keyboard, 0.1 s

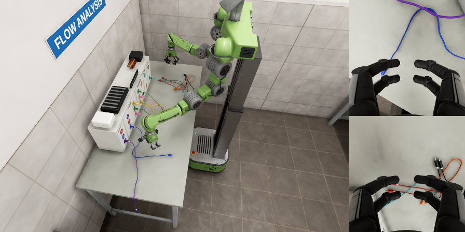R -23 1144 1563, 0 100 0, 97 0 -25, 27, tips 18 -22 130, 18 22 130, -18 21 130, -18 -21 130. L -146 1184 709, 0 100 0, -55 0 83, 26, tips 18 21 130, 18 -21 131, -18 -22 130, -18 21 131. Base. Camera 1284, 0 78 63, 100 0 0

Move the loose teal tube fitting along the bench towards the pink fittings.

R> x1 B -20 21 0.0
